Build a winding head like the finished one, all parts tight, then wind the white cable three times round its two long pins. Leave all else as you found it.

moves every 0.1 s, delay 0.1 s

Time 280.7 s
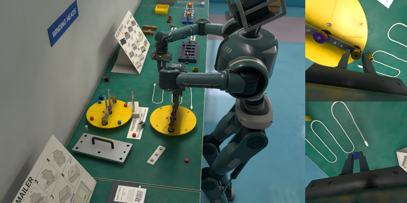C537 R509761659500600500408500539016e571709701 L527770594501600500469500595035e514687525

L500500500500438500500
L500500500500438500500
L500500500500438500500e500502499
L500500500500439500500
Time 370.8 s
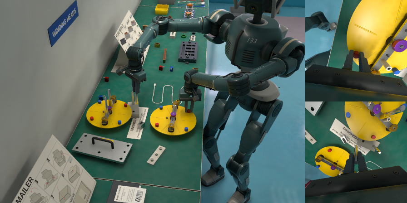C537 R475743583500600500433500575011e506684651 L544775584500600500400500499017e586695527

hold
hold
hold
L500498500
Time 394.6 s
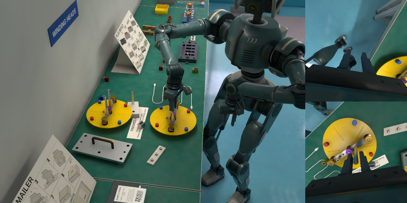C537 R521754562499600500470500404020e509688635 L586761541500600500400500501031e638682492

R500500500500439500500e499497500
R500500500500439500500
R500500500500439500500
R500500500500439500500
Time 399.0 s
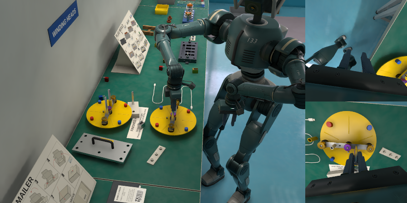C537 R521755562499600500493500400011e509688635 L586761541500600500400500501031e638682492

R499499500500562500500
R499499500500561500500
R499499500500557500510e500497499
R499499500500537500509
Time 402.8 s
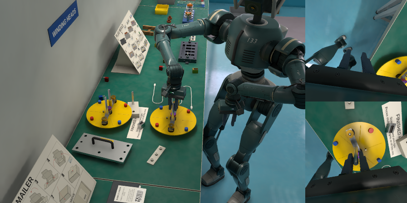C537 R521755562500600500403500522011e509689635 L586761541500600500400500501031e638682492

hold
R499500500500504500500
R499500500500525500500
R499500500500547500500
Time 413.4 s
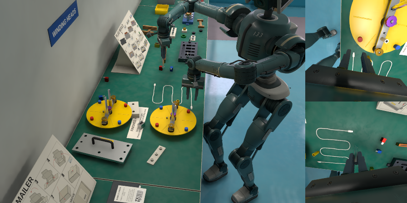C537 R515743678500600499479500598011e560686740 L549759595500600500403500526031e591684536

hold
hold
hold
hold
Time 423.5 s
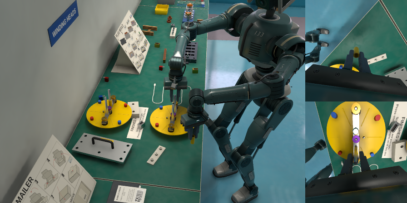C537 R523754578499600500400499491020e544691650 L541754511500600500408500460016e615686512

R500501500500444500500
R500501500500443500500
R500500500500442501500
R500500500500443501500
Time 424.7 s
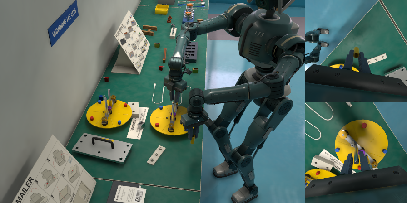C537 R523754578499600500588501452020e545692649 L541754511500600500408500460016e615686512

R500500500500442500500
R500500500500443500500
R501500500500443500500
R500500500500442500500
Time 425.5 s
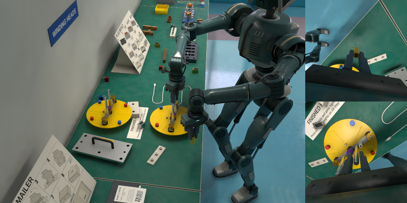C537 R523754578499600500540500592020e544692650 L541754511500600500408500460016e615686512

R501500500501443500500
R500500500500442500500
R500500500500442500500
R500500500500447500480
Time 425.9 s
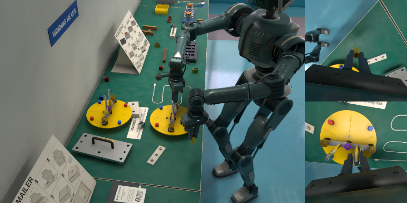C537 R523754578499600500470500595020e544692650 L541754511500600500408500460016e615686512

R500500500500466500500
R500500500500486500500
hold
R500500500500504500500
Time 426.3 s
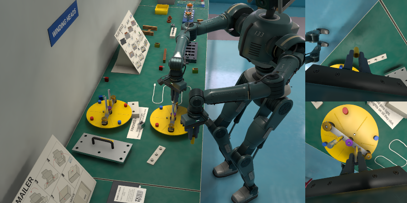C537 R523754578499600500434499575011e544692650 L541754511500600500408500460016e615686512

R500500500500523500500
R500500500500544500500
R500500500500556500500
R500500500500557500500
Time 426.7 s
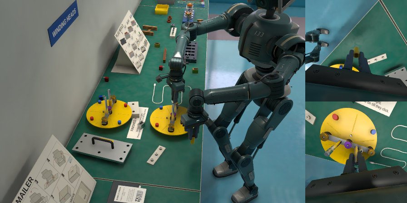C537 R523754578499600500470499595011e544692650 L541754511500600500408500460016e615686512

R500500500500558500500
R500500500500557500500
R500500500499557500500
R500500500499557500500
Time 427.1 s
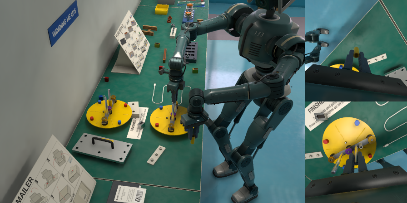C537 R523754579499600501550500587011e545692650 L541754511500600500408500460016e615686512

R500500499500558500500
R500500499500558500500
R500500499499558500500
R500500499499557500500
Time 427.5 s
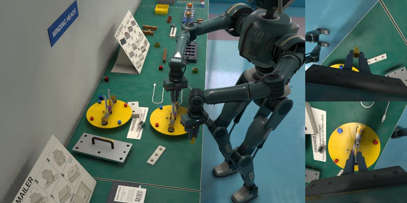C537 R523754579499600501597500522011e545692650 L541754511500600500408500460016e615686512

R500500499499558500500
R499500499500557500500
R499500499500557500500
R499500499499557501500e499496500
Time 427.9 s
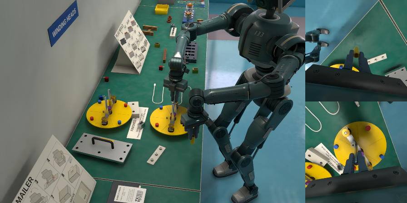C537 R523754579500600501582501443011e545692650 L541754511500600500408500460016e615686512

R499500499500558501500 Le498496501
R499500500500558500500
R499500500499558501500
R499500500500558501500
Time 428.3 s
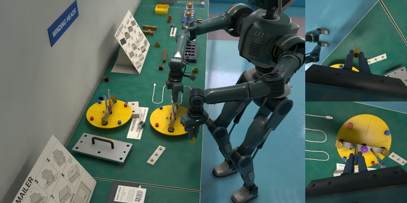C537 R524754578499600500504500400011e544691650 L541754511500600500408500460016e615685512

R499500500500557500500
R499499500500557500500
R499499500500558500500
R499499500500558500500
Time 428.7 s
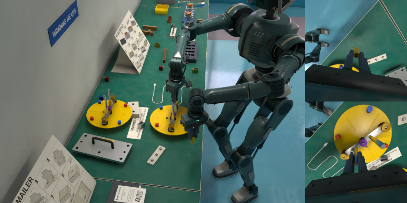C537 R524754578500600500430500429011e544691650 L541754511500600500408500460016e615685512

R499499500500558500500
R499499500500553500510
R499499500500534500509
R500500500500514500500
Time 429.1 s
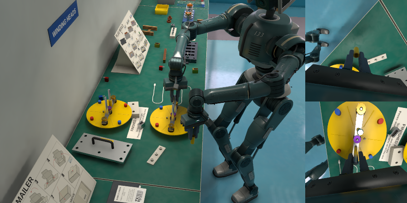C537 R523754578499600500401499488020e545691650 L541754511500600500408500460016e615685512

hold
hold
hold
R501500500500477500500
R501500500500454500500
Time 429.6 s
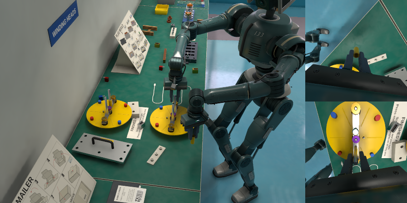C537 R523754578499600500400499491020e544691649 L541754511500600500408500460016e615685512

R500501501500444500500
R500501500500443500500
R500500500500443500500
R500500500500443500500
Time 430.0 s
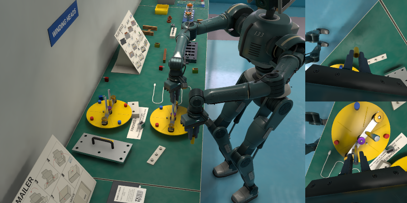C537 R523754578500600500438500422020e544691650 L541754511500600500408500460016e615685512

R500500500500443501500
R500500500500443501500
R500500500500443500500
R500500500500442500500
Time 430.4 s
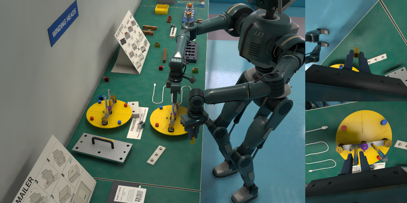C537 R523754578499600500514500401020e544691650 L541754511500600500408500460016e615685512

R500500500500442500500
R500500500500442500500
R500500500500442500500
R500500500500443500500
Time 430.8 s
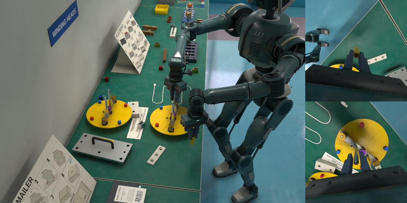C537 R523754578499600500576500435020e544691650 L541754511500600500408500460016e615685512

R500500500500443501500
R500500500500442501500
R500500500500443500500
R499500500501443500500
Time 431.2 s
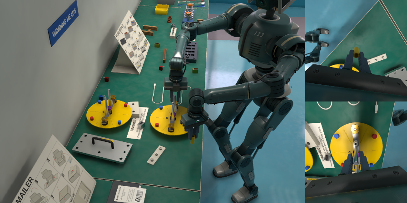C537 R523754578499600500597501523020e544692650 L541754511500600500408500460016e615685512

R500500500501443500500
R500500500500442500500
R500500500500442500500
R500501500500442500500
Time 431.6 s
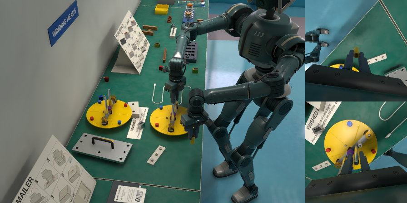C537 R523754578499600500550500587020e544692650 L541754511500600500408500460016e615685512

R500500500500442500500
R500500500500443500500
R500500500500443500500
R500500500500446500480
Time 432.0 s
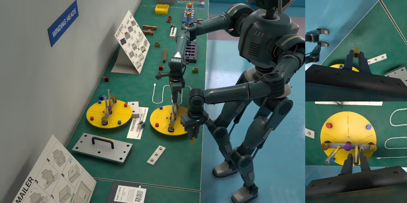C537 R523754578499600500470500595020e544692650 L541754511500600500408500460016e615685512

R500500500500466500500
R500500500500487500500
hold
R500500500500504500500
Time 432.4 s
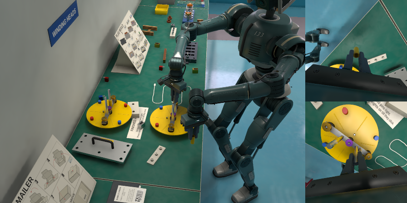C537 R523754578499600500434500575011e544692650 L541754511500600500408500460016e615685512

R500500500500523500500
R500500500500544500500
R500500500500555500500
R500500500500557500500
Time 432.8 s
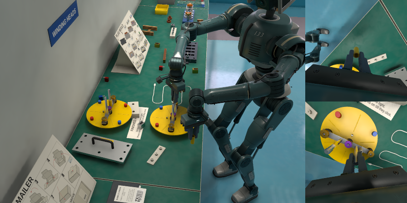C537 R523755578499600500470500596011e544692650 L541754511500600500408500460016e615685512

R500500500500557500500
R500500500500557500500
R500500500500558500500
R500500500500558500500
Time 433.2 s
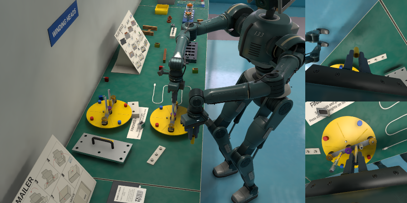C537 R523755579499600500550500587011e544692650 L541754511500600500408500460016e615685512

R500500500499558500500
R500500499499558500500
R500500499500557500500
R500500499499558500500
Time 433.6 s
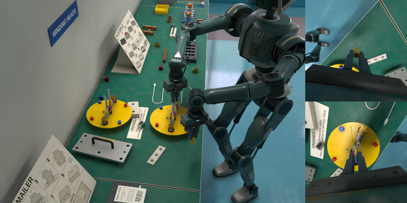C537 R523755579499600501598501522011e545692650 L541754511500600500408500460016e615685512

R500500499499557500500
R499500499499557500500
R499500499499557500500
R499500499499558500500
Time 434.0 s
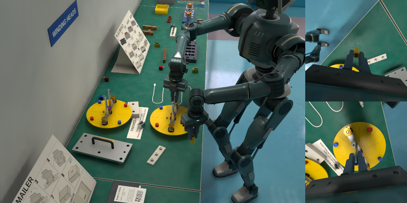C537 R524755579500600501583501444011e544692650 L541754511500600500408500460016e615685512

R499500499500557501500
R499500499500558501500
R499500500499558500500
R499500500499557501500
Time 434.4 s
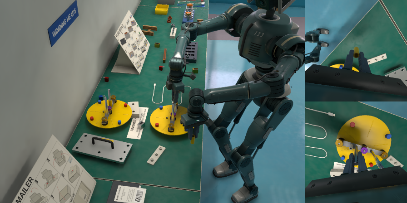C537 R524755578500600501515501401011e544692650 L541754511500600500408500460016e615685512

R499500500500558501500
R499500500500558500500
R499500500500558500500
R499500500500557500500
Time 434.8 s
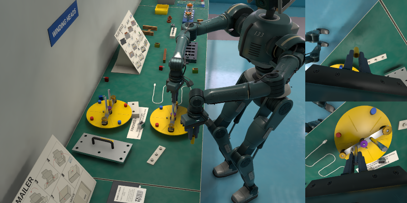C537 R524755578500600500437500422011e544692650 L541754511500600500408500460016e615685512

R499499500500557500500
R499499500500554500510
R499499500500535500509
R499499500500514500500
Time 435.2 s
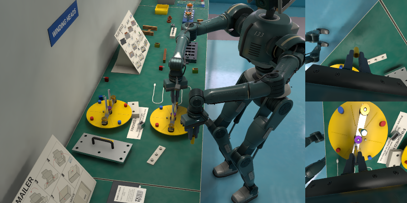C537 R523755578499600500401499488016e544692650 L541754511500600500408500460016e615685512

R501500500
hold
hold
hold
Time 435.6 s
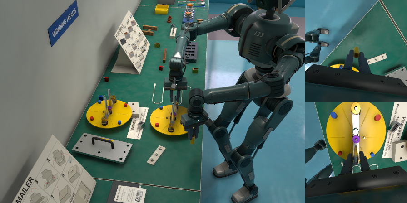C537 R523754578499600500400499494020e544692650 L541754511500600500408500460016e615685512

R500501500500477500500
R500501500500454500500
R500500500500443500500
R500500500500442501500
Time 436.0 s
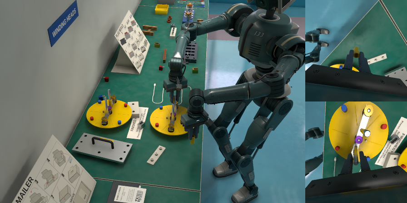C537 R523755578500600500416500445020e544692650 L541754511500600500408500460016e615685512

R500500500500442501500
R500500500500443500500
R500500500500443500500
R500500500500442500500
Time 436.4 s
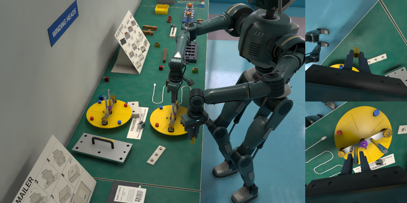C537 R523755578499600500473500404020e544692650 L541754511500600500408500460016e615685512

R500500500500442500500
R500500500500443500500
R500500500500443500500
R500500500500442500500
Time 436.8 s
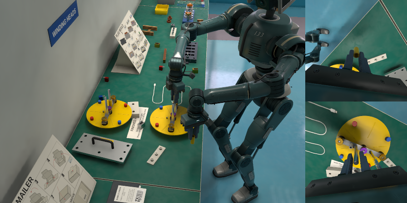C537 R523755578499600500553500415020e544692650 L541754511500600500408500460016e615685512

R500500500500443500500
R500501500500443501500
R500501500500443501500
R500500500500442500500
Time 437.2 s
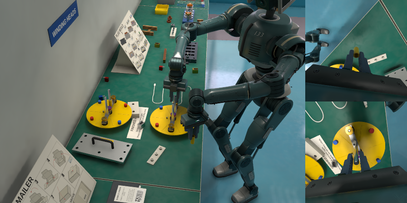C537 R523755578499600500598501482020e544692650 L541754511500600500408500460016e615685512

R500500500500443500500
R500500500500443500500
R500500500500443500500
R500500500501443500500
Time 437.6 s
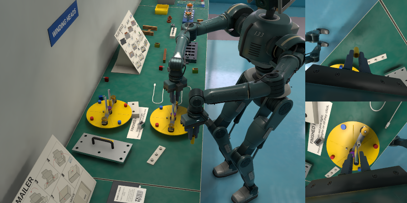C537 R523755578499600500574501568020e544692650 L541754511500600500408500460016e615685512

R501500500500443500500
R500500500500443500500
R500500500500443500500
R500500500500443500500
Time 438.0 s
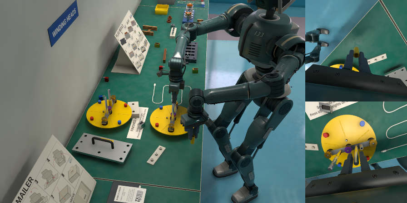C537 R523755578499600500501500600020e544692650 L541754511500600500408500460016e615685512

R500500500500442500500
R500500500500447501480
R500501500500465501500
hold
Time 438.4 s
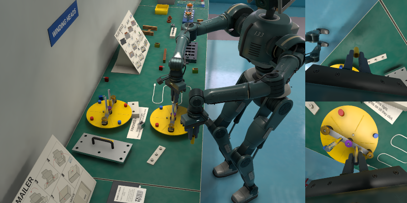C537 R523755578499600500436499577012e544692650 L541754511500600500408500460016e615685512

R500500500500498500500
R500500500500504500500
R500500500500523500500
R500500500500544500500
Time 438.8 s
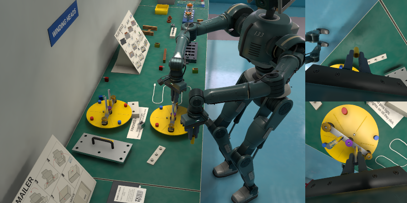C537 R523755578499600500445500583011e544692650 L541754511500600500408500460016e615685512

R500500500500555500500e500496498
R500500500500557499500
R500500500500557500500
R500500500500557500500
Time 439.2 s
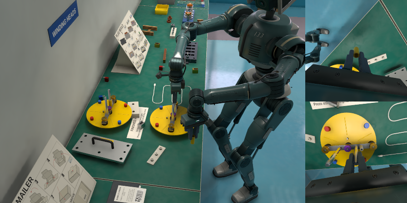C537 R523755578499600500511500599011e544691650 L541754511500600500408500460016e615685512

R500500500499557500500
R500500500499558500500
R500500500499558500500
R500500499499557500500
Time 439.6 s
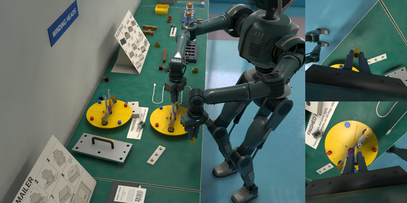C537 R523755579499600501586501551011e544691650 L541754511500600500408500460016e615685512

R500500499499558500500
R500500499499558500500
R499500499499557500500
R499500499499557500500
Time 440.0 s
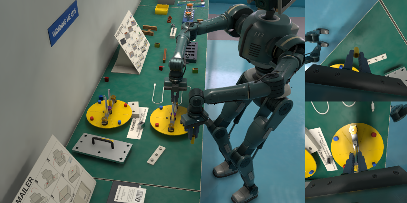C537 R523755579500600501596501471011e545691649 L541754511500600500408500460016e615685512

R499500499499557500500
R499500500499557501500
R499500500499558501500
R499500500499557501500
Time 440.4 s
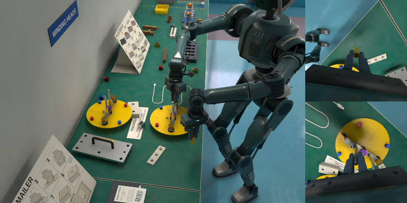C537 R524755579500600501553501415011e545691649 L541754511500600500408500460016e615685512

R499500499500557501500
R499500500500558500500
R499500500500558501500
R499500500500557501500
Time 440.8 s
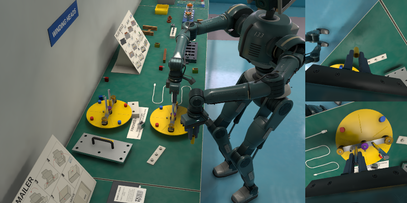C537 R524755578500600500463500407011e545691649 L541754511500600500408500460016e615685512

R499500500500557500500
R499500500500558500500
R499500500500557501500e500503500
R499500500500553501510
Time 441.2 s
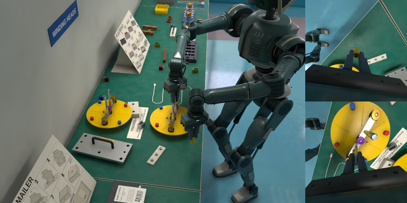C537 R523755578499600500407500463011e545691650 L541754511500600500408500460016e615685512

R499500500500535500509
R501500500500514500500
hold
hold
